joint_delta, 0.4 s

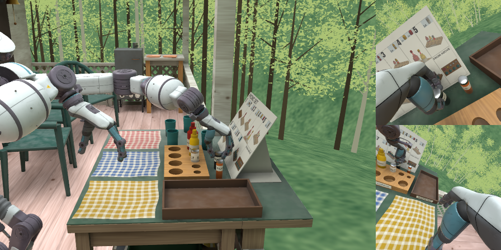R joints 122 48 -69 125 63 -96 70, 683 -119 198, 0 0 -100, 100 0 0, 119, tips 21 -14 152, 30 130 154, 6 130 155. L joints 127 38 -92 73 60 -68 60, 995 274 70, 0 1 -100, -95 -32 0, 24, tips 22 -36 153, 34 -79 154, 9 -81 155. Torso joints 288. Base. Camera 1215 -1056 633, -24 92 -31, 97 26 1

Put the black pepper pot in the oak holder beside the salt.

L503500503500502496497485t502482495i499508498m500510497
